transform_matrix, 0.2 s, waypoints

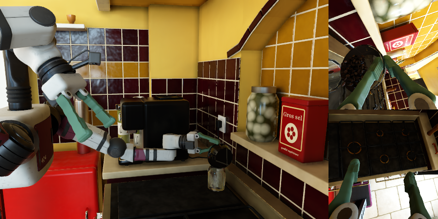R 295 -298 1297, 57 -22 -79, -36 -93 0, 100. L 732 89 1113, 79 -61 6, -7 1 100, 1. Camera 334 -797 1409, 20 97 -16, 98 -20 0
right matrix: 0.734 -0.364 0.573 0.295 -0.289 -0.931 -0.222 -0.298 0.614 -0.002 -0.789 1.297; gripper: 0.100
left matrix: 0.613 -0.071 0.787 0.732 0.789 0.010 -0.614 0.089 0.035 0.997 0.062 1.113; gripper: 0.001

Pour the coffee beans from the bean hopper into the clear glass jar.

left matrix: 0.613 -0.076 0.786 0.732 0.790 0.029 -0.613 0.090 0.024 0.997 0.078 1.113; gripper: 0.000
